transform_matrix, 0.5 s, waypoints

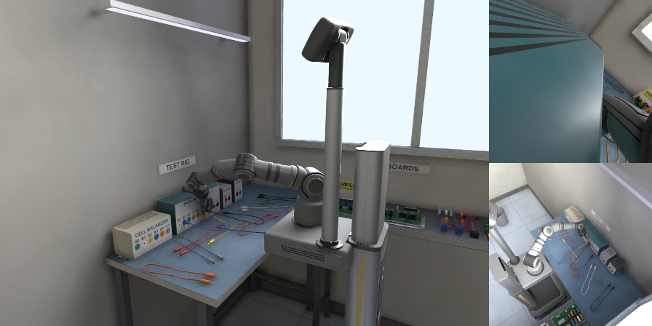R 598 -12 51, 10 5 -99, -5 -100 -5, 5, tips 12 31 104, 22 49 106, 4 49 105. Base. Camera -322 1138 625, 50 -84 -22, -86 -51 -2
matrix: 0.994 -0.046 0.099 0.598 -0.051 -0.997 0.050 -0.012 0.096 -0.055 -0.994 0.051; gripper: 0.005; thumb: 0.012 0.031 0.104; index: 0.022 0.049 0.106; middle: 0.004 0.049 0.105
base: 0.000 0.000 0.000

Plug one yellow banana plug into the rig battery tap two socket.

matrix: 0.994 -0.044 0.098 0.588 -0.049 -0.998 0.050 -0.012 0.096 -0.055 -0.994 0.064; gripper: 0.021; thumb: 0.013 0.022 0.104; index: 0.018 0.055 0.105; middle: 0.003 0.055 0.105
